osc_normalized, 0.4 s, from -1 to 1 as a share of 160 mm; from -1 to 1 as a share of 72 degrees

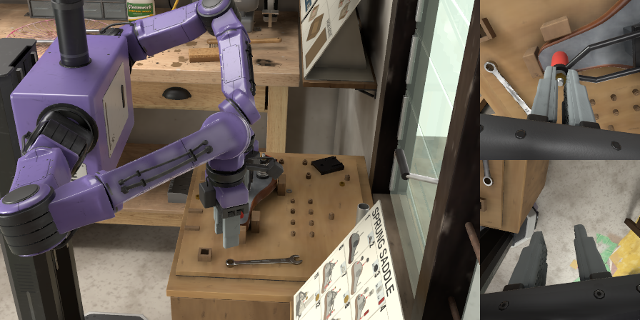R 409 -351 1038, 0 0 -100, 42 -91 0, 34. L 412 -52 926, 0 0 -100, 47 88 0, 12. Base. Camera 490 -1301 1793, -5 85 -53, 100 6 1

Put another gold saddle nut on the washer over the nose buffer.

[0.000, 0.000, 0.000, 0.000, 0.000, 0.000, 0.28, -0.002, -0.001, -0.001, 0.004, 0.004, -0.004, 0.42, 0.000, 0.000, 0.000]
